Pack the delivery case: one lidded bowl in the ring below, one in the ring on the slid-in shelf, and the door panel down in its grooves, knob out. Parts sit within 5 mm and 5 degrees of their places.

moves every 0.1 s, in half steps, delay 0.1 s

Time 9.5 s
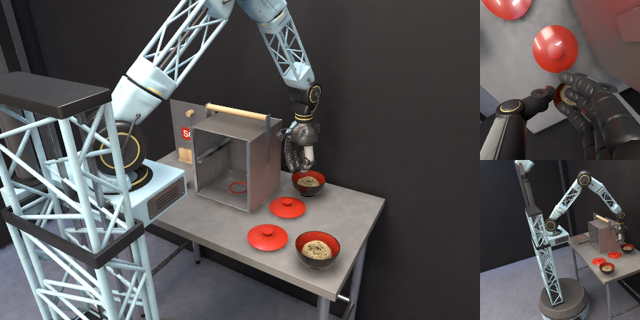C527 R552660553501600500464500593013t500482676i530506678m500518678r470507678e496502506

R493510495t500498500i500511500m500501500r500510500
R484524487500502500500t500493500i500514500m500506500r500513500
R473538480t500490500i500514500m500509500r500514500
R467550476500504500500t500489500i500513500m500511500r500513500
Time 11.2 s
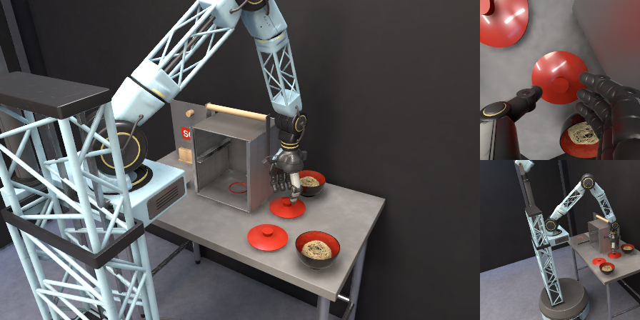C527 R539683544500600500468500595058t500458676i530539678m500539678r470540678e502510511

R500530500t500505500i500495500m500495500r500495500
R499528498t500506500i500495500m500495500r500495500
R500516500t500506500i500495500m500495500r500495500
Rt500506500i500495500m500495500r500495500
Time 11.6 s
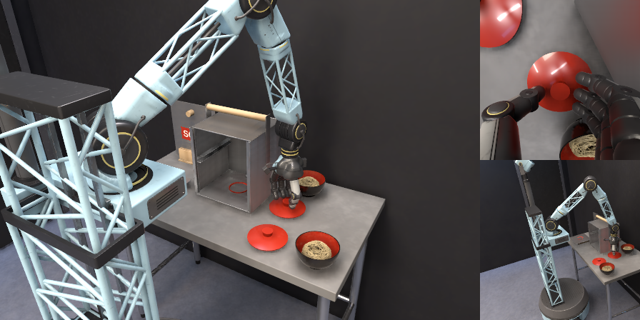C527 R540689544500600500468500595047t500464676i530533678m500533678r470534678e505515514

Rt500506500i500495500m500495500r500495500
Rt500506500i500495500m500495500r500495500
Rt500506500i500495500m500495500r500495500
Rt500501500i500495500m500499500r500495500
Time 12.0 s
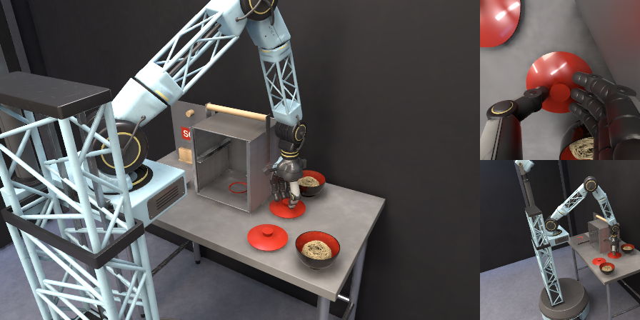C527 R540690544500600500468500595034t500470676i530527678m500528678r470528678e505515514

Ri500495500r500495500
Ri500495500r500495500
Ri500495500r500495500
Ri500495500r500495500
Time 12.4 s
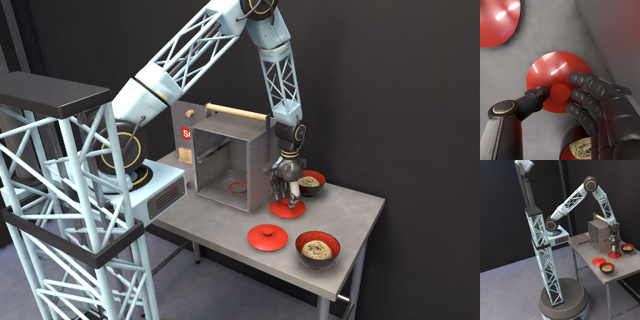C527 R540690544500600500468500595034t500471676i530522678m500528678r470522678e505515514

Ri500495500r500495500
Ri500495500r500495500
Ri500495500r500495500
Ri500495500r500495500
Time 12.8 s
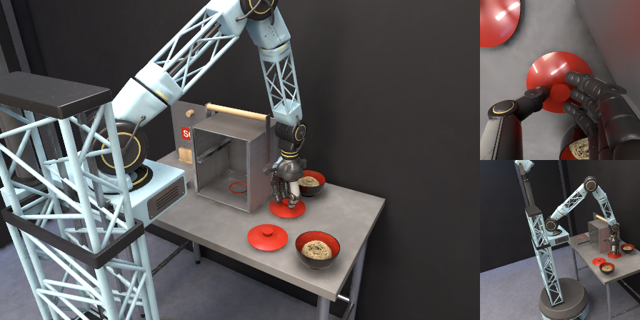C527 R540690544500600500468500595034t500471676i530516678m500528678r470517678e505515514

Ri500495500r500495500
Ri500495500r500495500
Ri500495500r500495500
Rt500504498i500500499m500498499r500499499
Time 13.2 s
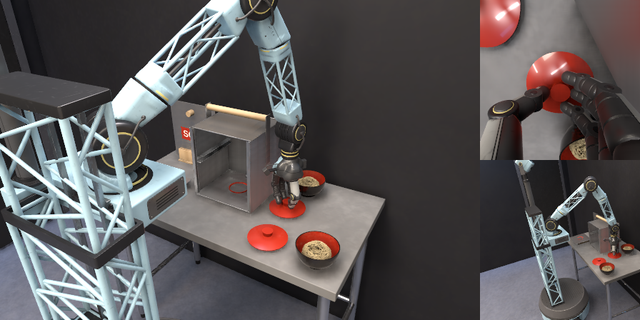C527 R540690544500600500468500595034t500471676i530510678m500528678r470511678e505515514

Rt500508498i500499499m500496499r500499499
Rt500511496i500498498m500494498r500498498
Rt500510497m500493498
Rm500492498r500498499
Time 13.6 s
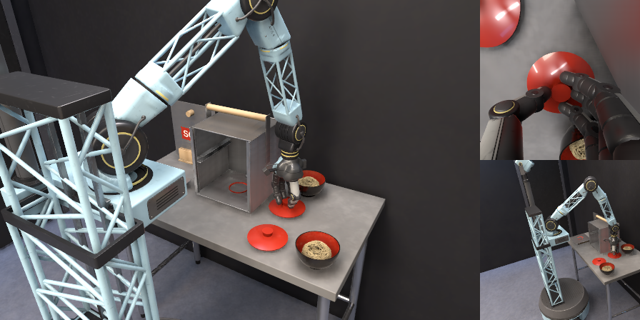C527 R540690544500600500468500595032t500474675i530507677m500529678r470508677e505515514

R500496500m500491498
R500480500t500507498
R502458499
R502438496
